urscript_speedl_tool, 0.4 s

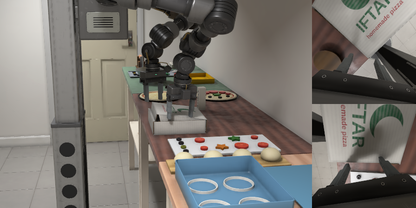R 95 457 1600, -5 100 6, 92 3 40, 85. L -11 436 1798, 2 100 -6, -80 -2 -60, 63. Base. Camera 539, 0 25 97, 100 0 0

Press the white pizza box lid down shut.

speedl(in_tool([-0.001, -0.005, 0.010, 0.16, 0.05, 0.01]), a=5) # right
rq_move(56) # right
speedl(in_tool([-0.035, -0.038, -0.074, -0.01, 0.00, 0.24]), a=5) # left
rq_move(110) # left
set_base([0.000, 0.000, 0.000])
